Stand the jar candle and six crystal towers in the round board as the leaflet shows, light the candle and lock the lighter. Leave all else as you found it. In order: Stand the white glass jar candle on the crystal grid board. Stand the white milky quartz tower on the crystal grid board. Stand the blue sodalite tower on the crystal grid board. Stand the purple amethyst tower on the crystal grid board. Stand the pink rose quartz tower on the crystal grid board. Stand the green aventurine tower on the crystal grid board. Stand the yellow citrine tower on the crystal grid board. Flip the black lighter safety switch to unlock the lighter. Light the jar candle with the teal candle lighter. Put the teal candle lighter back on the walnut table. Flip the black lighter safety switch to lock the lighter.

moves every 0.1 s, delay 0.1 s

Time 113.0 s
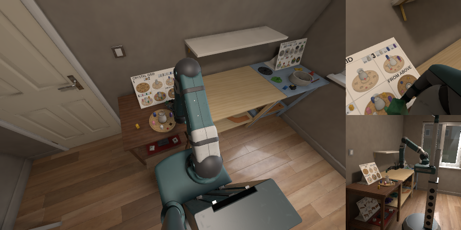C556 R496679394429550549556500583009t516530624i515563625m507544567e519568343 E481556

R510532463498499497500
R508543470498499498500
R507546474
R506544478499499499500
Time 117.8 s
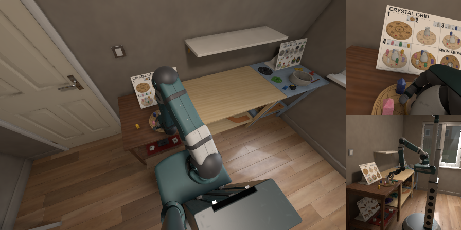C556 R468701365452588506494490599020t515523625i515571625m507543574e497571336 E481556

R466498505501486490500
R466499505501485489500
R465499504501485489500
R465499504501486490500
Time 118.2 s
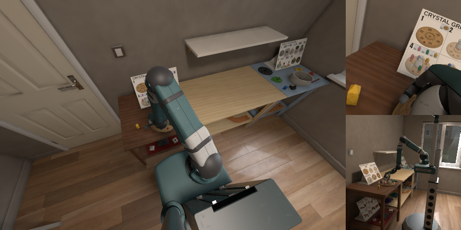C556 R454701366466594498471491595020t515523625i515571625m507543574e493568330 E481556

R465499504501486490500
R465499504501486490500
R465499504501486490500
R466499505501486491500
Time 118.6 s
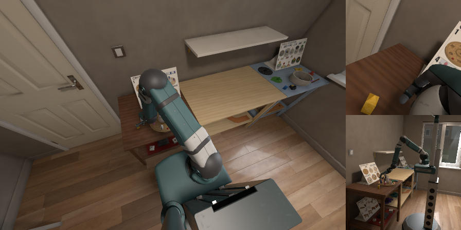C556 R440701368482598494450496586020t515523625i515571625m507543574e488568326 E481556

R468501506501488492500
R477510504501491495500
R488519502501495498500
R496514500
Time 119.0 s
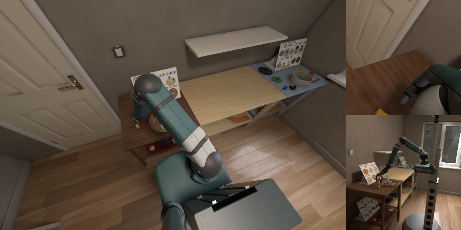C556 R430705370492599494438500579020t515523625i515571625m507543574e483574326 E481556

R499505499500500500500
hold
hold
R499512500
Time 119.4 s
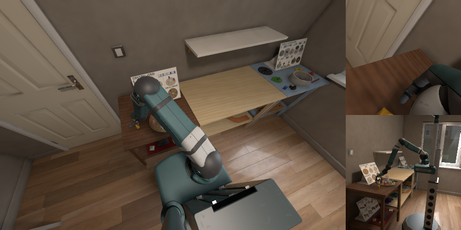C556 R430706370492599493438500579020t515523625i515571625m507543574e482575327 E481556

R498523499500499500500
R498525498
R499520498
R500511499
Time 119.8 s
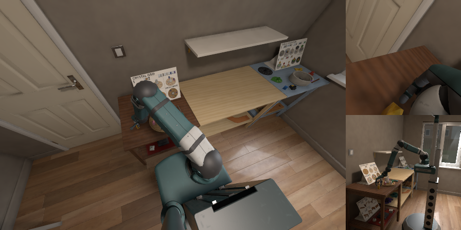C556 R429716369492599493437500578020t515523625i515571625m507543574e479583329 E481556

R500504500
hold
hold
R500501500t500506500i500496500
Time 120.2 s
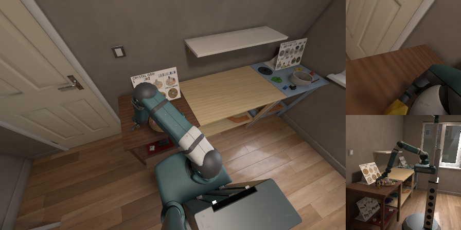C556 R429717369492599493437500578020t515523625i515571625m507543574e479584329 E481556

R500503500
Ri500496500
Rt500505500i500496500
Rt500505500i500496500
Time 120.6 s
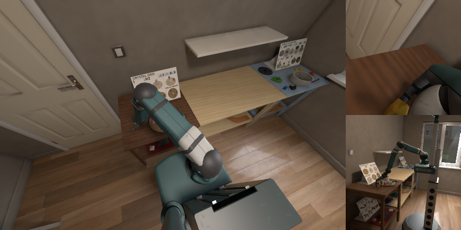C556 R429718369492599493437500578012t515528625i516567625m507543574e479584329 E481556

R500500500t500505500i500496500
Rt500502499i500499500
Rt500505498i500496499m500500498
R500500500500501501500m500500497
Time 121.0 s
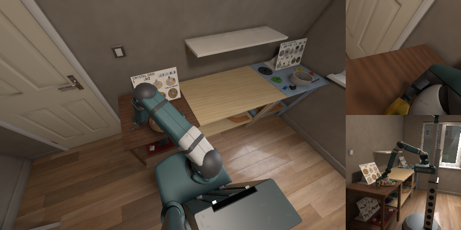C556 R429718369492599493437500578009t515531624i515566626m507543574e479584329 E481556

R501501500498504502500t500506499i500494499m500500497
R501501500497508504500m500500497
R502501501496511507500i501495499m500500497
R502501501495513508500m500500497
